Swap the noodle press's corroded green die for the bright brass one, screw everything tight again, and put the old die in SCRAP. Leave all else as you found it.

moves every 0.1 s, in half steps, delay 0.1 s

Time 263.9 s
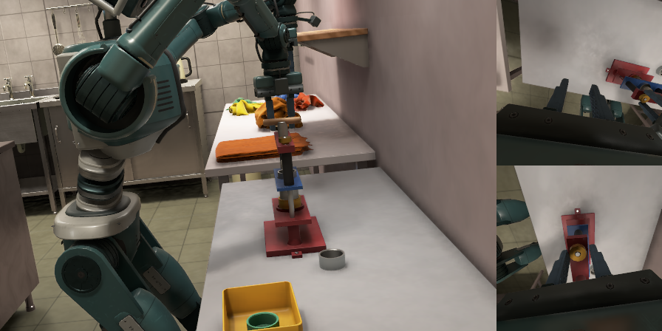C513 R514563600500600500593500536036e487474539 L525538657500600499502499400038e464493701

R498500501500390500500
R500500500500390500500e524524481
R500502500498390501500
R500502500498390501500
R500500500501390502500
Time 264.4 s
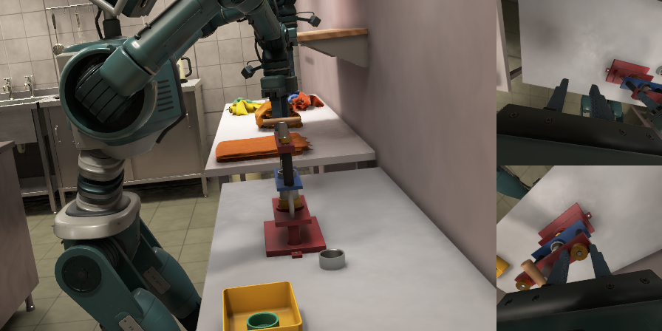C513 R514563600500600499527500596036e493479534 L525538657500600499502499400038e464493701

R500500500501390502500
R501500502500390500500
R499500502500388500500
R498500501499388502500e514524490
R500500500499390502500
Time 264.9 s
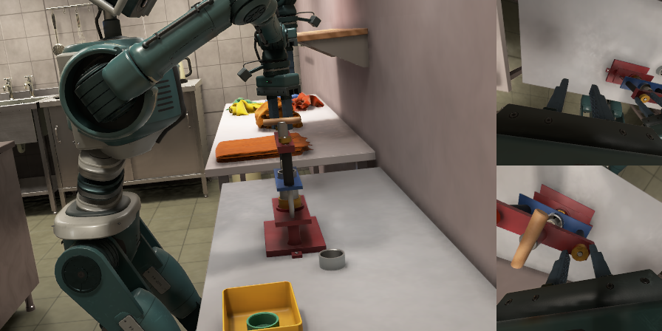C513 R514563600500600500424500565036e500489529 L525538657500600499502499400038e464493701

R500500500501390502500
R500500500500390500500
R500500500500390500500
R500500500501390502500
R500500500499390502500e507520496
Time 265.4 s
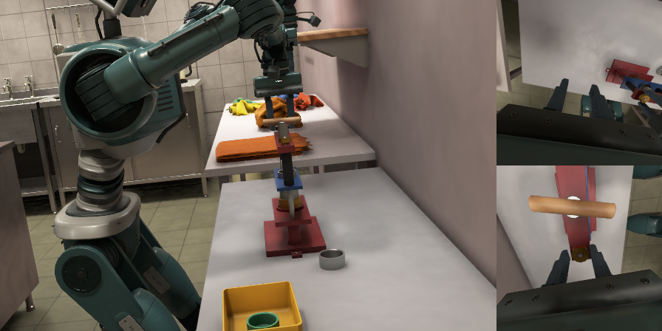C513 R514563600500600500405500468036e503497527 L525538657500600499502499400038e464493701

R500500500498390501500
R500500500500388500500
R500500500501388502500
R500502500499390502500
R499500502500390500500e504514501
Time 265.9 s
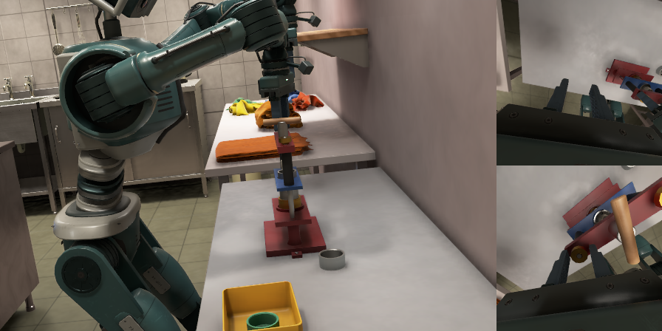C513 R514563600500600500469500405036e505501526 L525538657500600499502499400038e464493701

R501500502500390500500
R500500500499390502500
R500502500499388502500
R500500500500396500500
R500500500500436500500
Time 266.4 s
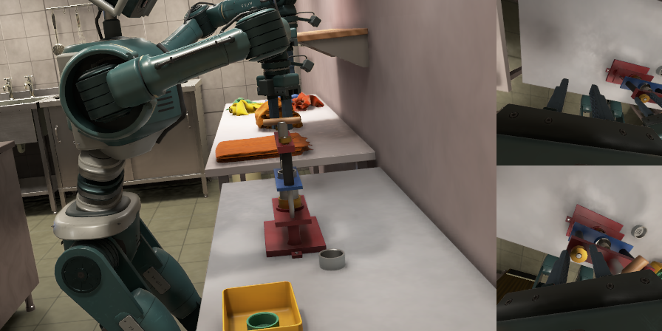C513 R514563600500600500572500431036e506507526 L525538657500600499502499400038e464493701

R500500500500476500500
hold
R500500500500500500464
hold
hold
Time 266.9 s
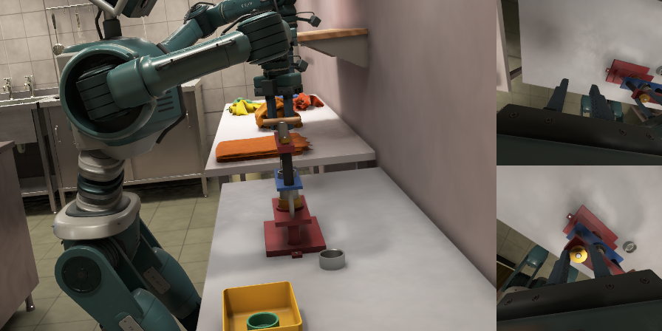C513 R513563600500600500579500439028e506508526 L525538657500600499502499400038e464493701

hold
R501500498500510500500
R501500498500548500500e497484503
R501500498499588498500
R501500498499608498500
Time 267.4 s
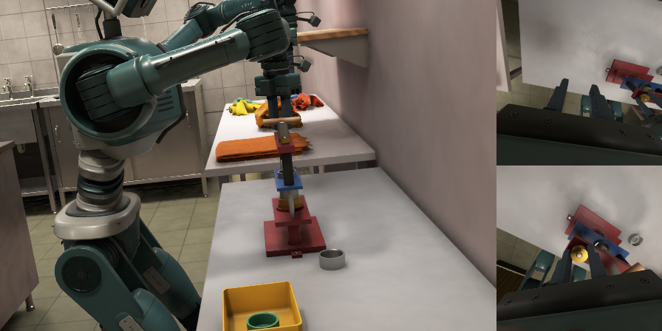C513 R513563600500600500555500416027e506505526 L525538657500600499502499400038e464493701

R501500498499612498500
R501500498499612498500
R502500499499610498500
R502500499499610498500e493476504
R502500499499610498500
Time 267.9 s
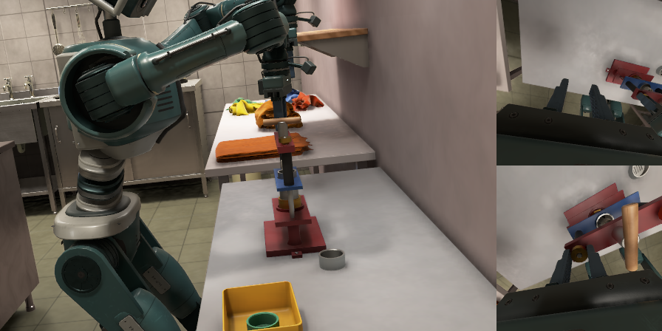C513 R513563600499600500456500410027e505501526 L525538657500600500502500400038e464493701

R502500499499612498500
R502500499499612496500
R502500499499610496500e489472505
R502500499499610498500
R502500501499612498500
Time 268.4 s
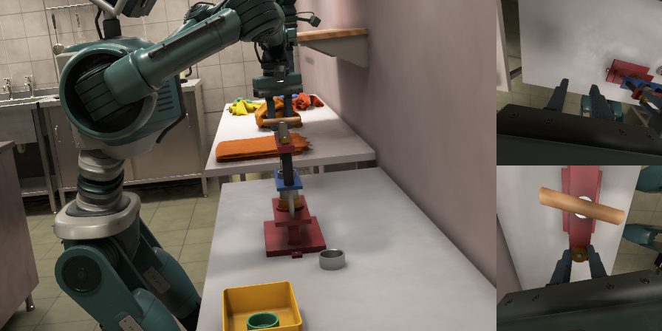C513 R513564600499600500400499492027e503495527 L525538657500600499502499400038e464493701

R504500501499612498500e487470512
R504500501499610496500
R504500499499610496500
R504500499499612496500
R506500498497612497500
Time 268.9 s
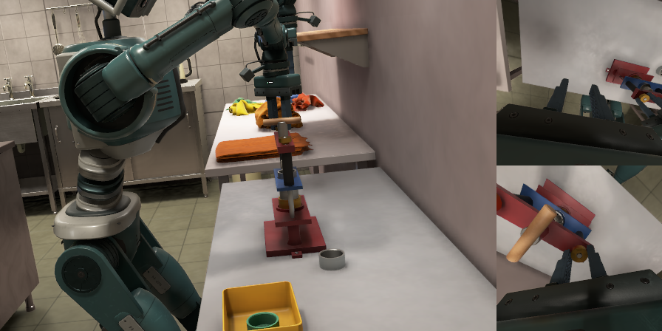C513 R513564600499600501443499582027e499488529 L525538657500600499502499400038e464493701

R506500498497610497500e479466520
R506500498497610497500
R506500498497610497500
R505500496497612497500
R505500496497612497500
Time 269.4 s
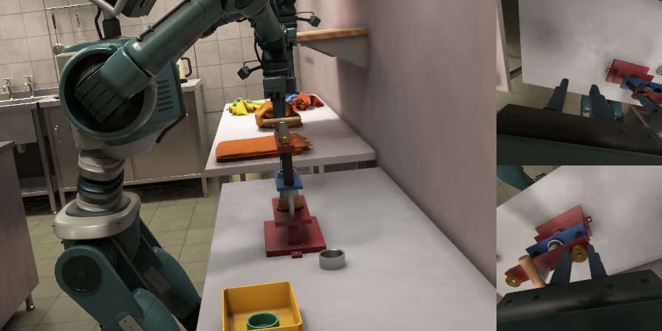C513 R513564600499600501541499591027e494480533 L525538657500600499502499400038e464493701

R505500496497612497500e469466529
R505500496498610499500
R505500495498610499500
R505500495498612499500
R505500495498604499500
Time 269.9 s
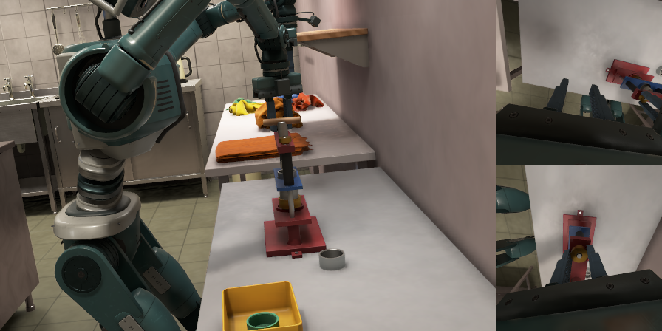C513 R513564601500600501599500511027e486472540 L525538658500600499502499400038e464493701

R505500495496564499500
R505500495496524499500
hold
hold
R505500495498498499510
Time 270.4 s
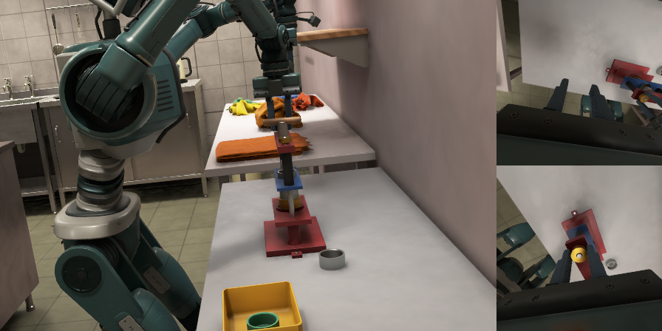C513 R513564601500600500598500482027e483471543 L525538658500600499502499400038e464493701

R505500495498498501508
hold
hold
R498500501499492498500
R500500500500454500500
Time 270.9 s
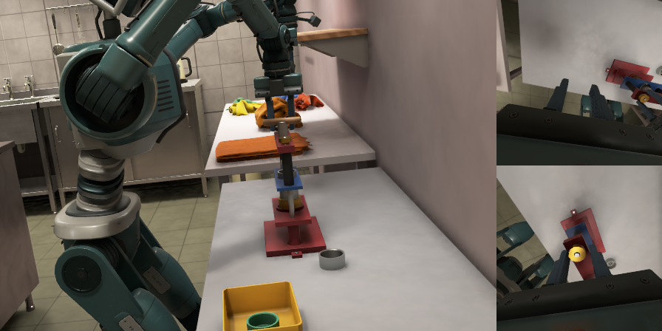C513 R514564600500600500598500483035e484471543 L525538657500600499502499400038e464493701

R500500500500412500500
R500500500500394500500
R498500501499390502500
R500500500499390502500
R502500499500390500500
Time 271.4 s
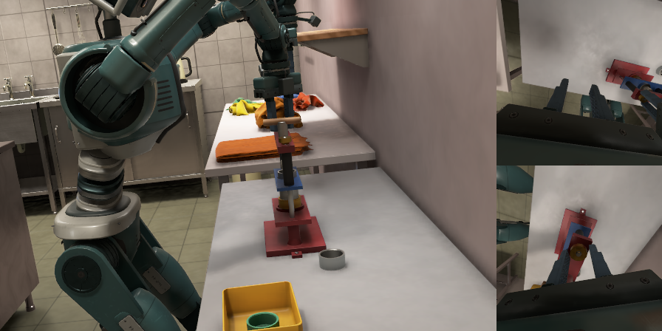C513 R514564600500600499578500562035e490476537 L525538657500600499502499400038e464493701

R500500500500388500500
R498500501501388502500
R500502500501390502500e519526484
R500502500500390500500
R498500501500390500500
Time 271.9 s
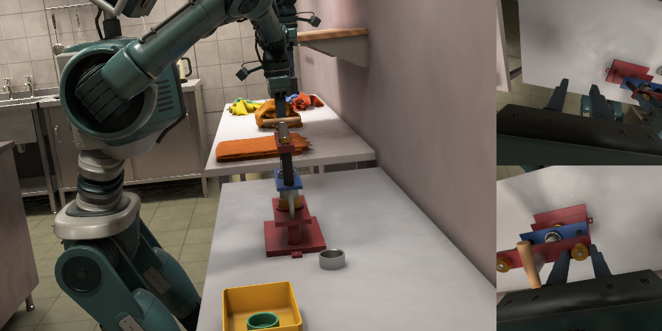C513 R514564600500600500476500597035e497485531 L525538657500600499502499400038e464493701

R501500502499390502500
R500500500498390501500
R500500500500390500500
R500500500501390502500
R500500500501388502500e511522495
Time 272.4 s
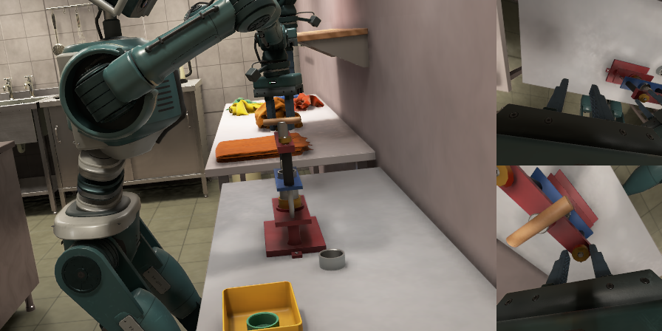C513 R514564600500600500404500529035e502493528 L525538657500600499502499400038e464493701

R499500502501390502500
R498500501498390501500
R500500500500390500500
R500500500501388502500
R500500500499388502500
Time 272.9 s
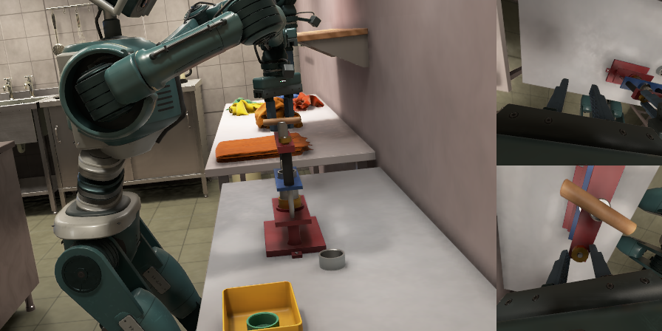C513 R514564600500600500426500432035e504500526 L525538657500600499502499400038e464493701

R500500500498390501500e504514499
R500500500500390500500
R500500500501390502500
R500502500499388502500
R501502502500388500500
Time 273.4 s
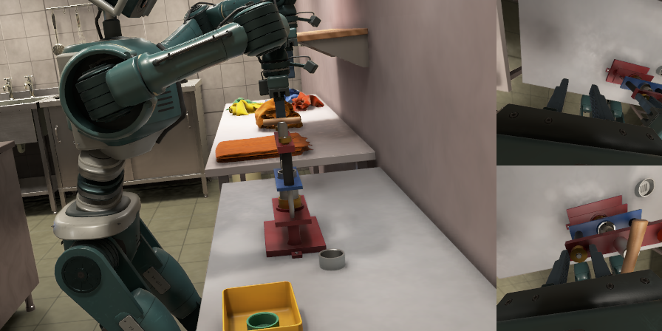C513 R514564600500600500510500401035e505504526 L525538657500600499502499400038e464493701

R501500502500390500500
R500500500500398500500
R500500500500436500500e500500500
R499500498498476501500
hold
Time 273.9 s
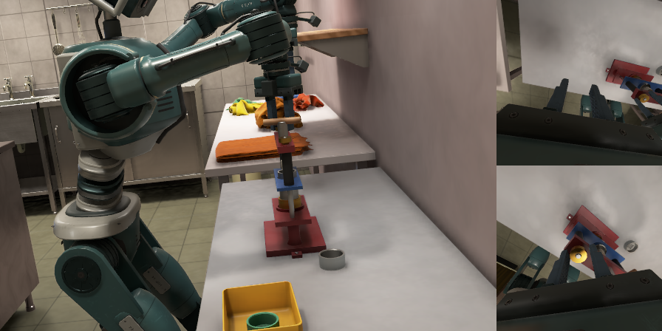C513 R514564600501600500579500438035e506508525 L525538657500600499502499400038e464493701

R498500501500500500464
hold
hold
hold
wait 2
R502500499500546500500
